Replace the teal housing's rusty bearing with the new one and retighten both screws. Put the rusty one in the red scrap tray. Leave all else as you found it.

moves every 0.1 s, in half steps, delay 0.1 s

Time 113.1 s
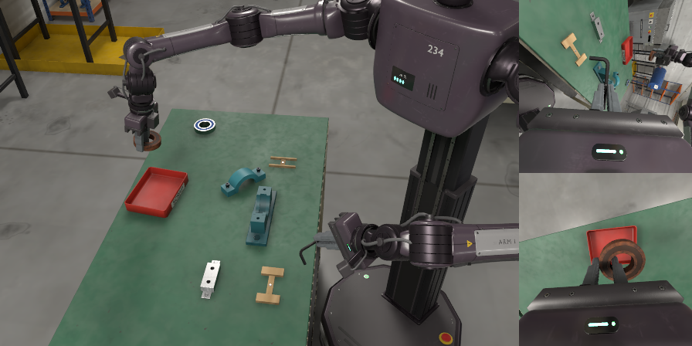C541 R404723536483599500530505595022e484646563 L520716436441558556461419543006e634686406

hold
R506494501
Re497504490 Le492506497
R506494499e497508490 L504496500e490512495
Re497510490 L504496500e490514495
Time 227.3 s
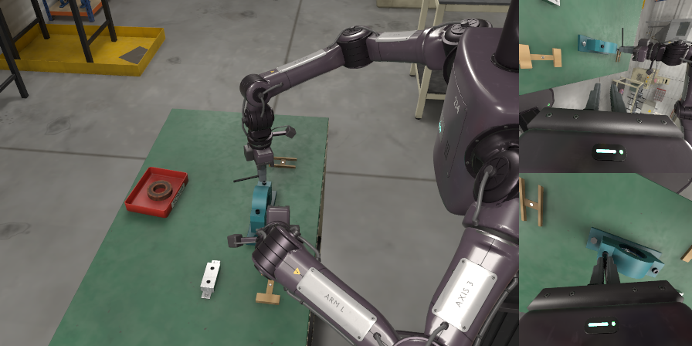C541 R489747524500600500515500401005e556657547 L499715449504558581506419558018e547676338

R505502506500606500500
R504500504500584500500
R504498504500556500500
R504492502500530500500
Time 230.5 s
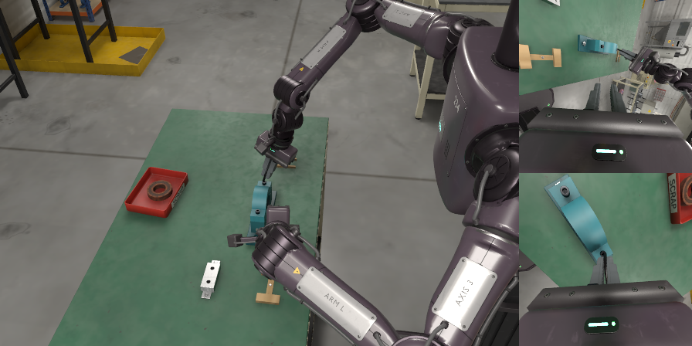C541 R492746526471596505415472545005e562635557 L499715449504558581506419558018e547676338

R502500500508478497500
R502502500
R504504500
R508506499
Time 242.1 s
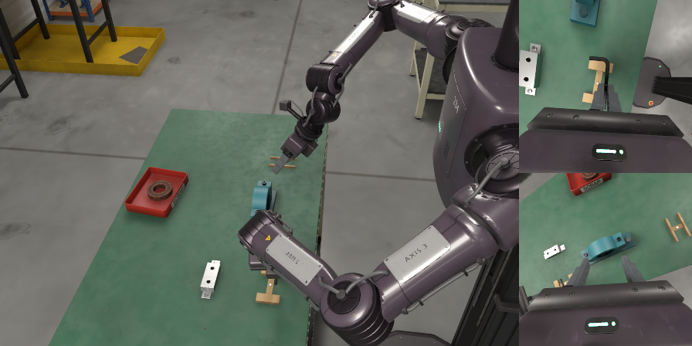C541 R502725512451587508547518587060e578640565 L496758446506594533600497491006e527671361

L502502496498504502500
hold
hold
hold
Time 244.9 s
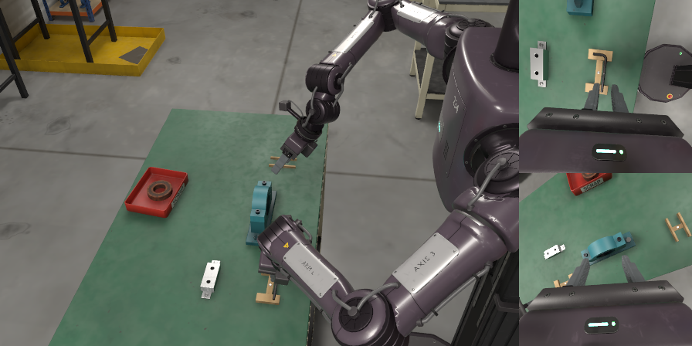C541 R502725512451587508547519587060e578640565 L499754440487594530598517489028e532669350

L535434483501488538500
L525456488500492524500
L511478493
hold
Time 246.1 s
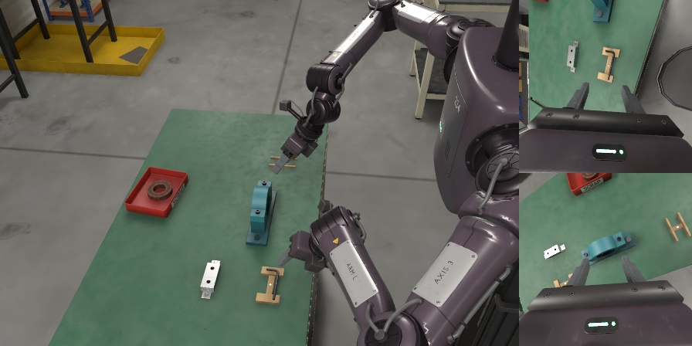C541 R502725512451587508547518587060e578640565 L507739435458586527589545498060e537665339

hold
hold
hold
hold
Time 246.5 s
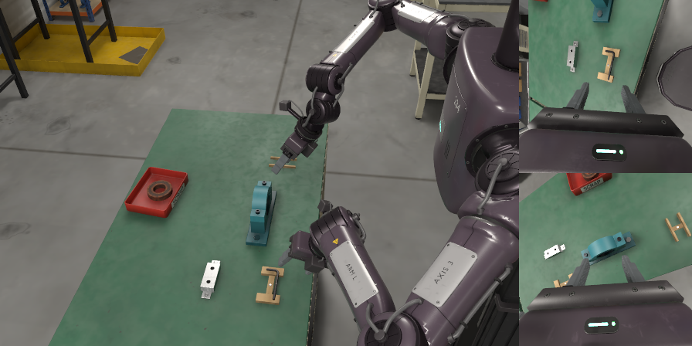C541 R502725512451587508547518587060e578640565 L507739435458586528590545498060e537665339

hold
hold
hold
hold
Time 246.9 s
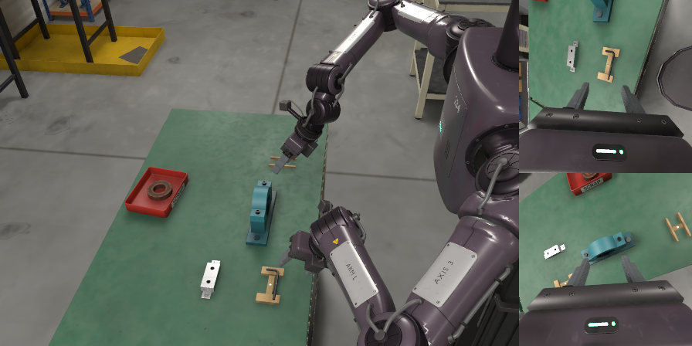C541 R502725512451587508547518587060e578640565 L507739435458586528590545498060e537665339

done
